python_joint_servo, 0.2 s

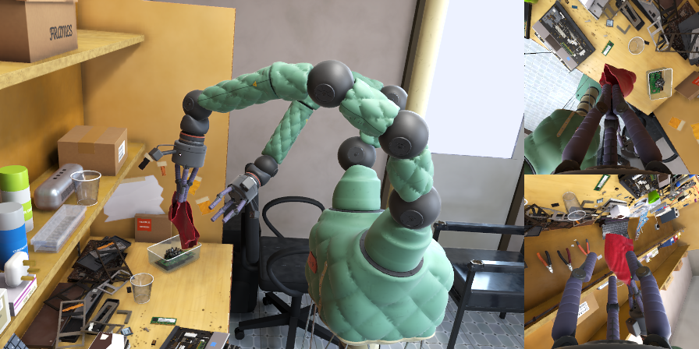R joints 26 -32 86 94 94 44 -168, 457 -141 247, 68 61 -40, -71 69 -15, 50. L joints -30 27 33 65 -31 65 -82, 567 -35 348, 15 12 -98, 81 -58 6, 3. Torso joints 318. Camera 593 1061 829, -20 -92 -35, -98 18 8
right.servo_j([0.461, -0.553, 1.506, 1.642, 1.645, 0.768, -2.938])
right.gripper.move(0.050)
left.servo_j([-0.520, 0.464, 0.569, 1.133, -0.536, 1.133, -1.425])
left.gripper.move(0.003)
torso.move(0.318)

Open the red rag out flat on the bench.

left.gripper.move(0.000)
